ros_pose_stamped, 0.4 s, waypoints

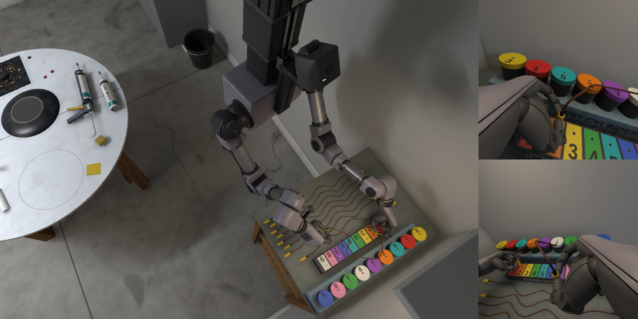R 562 -146 206, 9 71 -70, 96 -25 -12, 0, tips 15 36 108, 22 57 109, 5 45 63, -12 43 56, -28 40 51. L 719 62 72, 15 -71 -69, -94 -31 11, 0, tips 15 -35 108, 22 -56 110, 5 -45 63, -12 -43 55, -28 -40 51. Base. Camera 503 -517 1367, -30 23 -92, 62 79 -1
right_pose: {position: {x: 0.5615, y: -0.1460, z: 0.2059}, orientation: {x: -0.743, y: -0.547, z: -0.268, w: 0.278}}
right_gripper: {position: 0.0003}
right_thumb: {thumb_x: 0.0154, thumb_y: 0.0355, thumb_z: 0.1082}
right_index: {index_x: 0.0217, index_y: 0.0566, index_z: 0.1093}
right_middle: {middle_x: 0.0050, middle_y: 0.0449, middle_z: 0.0625}
right_ring: {ring_x: -0.0118, ring_y: 0.0432, ring_z: 0.0557}
right_little: {little_x: -0.0277, little_y: 0.0401, little_z: 0.0507}
left_pose: {position: {x: 0.7194, y: 0.0617, z: 0.0717}, orientation: {x: 0.758, y: -0.519, z: 0.288, w: 0.271}}
left_gripper: {position: 0.0001}
left_thumb: {thumb_x: 0.0152, thumb_y: -0.0353, thumb_z: 0.1084}
left_index: {index_x: 0.0217, index_y: -0.0561, index_z: 0.1099}
left_middle: {middle_x: 0.0050, middle_y: -0.0446, middle_z: 0.0628}
left_ring: {ring_x: -0.0118, ring_y: -0.0428, ring_z: 0.0555}
left_little: {little_x: -0.0277, little_y: -0.0401, little_z: 0.0507}
base: {forward: 0.0000, left: 0.0000, turn_left: 0.000}

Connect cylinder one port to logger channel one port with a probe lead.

right_pose: {position: {x: 0.5614, y: -0.1459, z: 0.2059}, orientation: {x: -0.743, y: -0.547, z: -0.268, w: 0.278}}
right_gripper: {position: 0.0000}
right_thumb: {thumb_x: 0.0176, thumb_y: 0.0429, thumb_z: 0.1042}
right_index: {index_x: 0.0207, index_y: 0.0498, index_z: 0.1054}
right_middle: {middle_x: 0.0050, middle_y: 0.0447, middle_z: 0.0631}
right_ring: {ring_x: -0.0116, ring_y: 0.0433, ring_z: 0.0557}
right_little: {little_x: -0.0274, little_y: 0.0398, little_z: 0.0512}
left_pose: {position: {x: 0.7189, y: 0.0613, z: 0.0634}, orientation: {x: 0.758, y: -0.519, z: 0.288, w: 0.271}}
left_gripper: {position: 0.0004}
left_thumb: {thumb_x: 0.0176, thumb_y: -0.0435, thumb_z: 0.1043}
left_index: {index_x: 0.0217, index_y: -0.0491, index_z: 0.1059}
left_middle: {middle_x: 0.0050, middle_y: -0.0446, middle_z: 0.0627}
left_ring: {ring_x: -0.0116, ring_y: -0.0424, ring_z: 0.0559}
left_little: {little_x: -0.0274, little_y: -0.0398, little_z: 0.0512}
base: {forward: -0.0002, left: 0.0000, turn_left: 0.000}
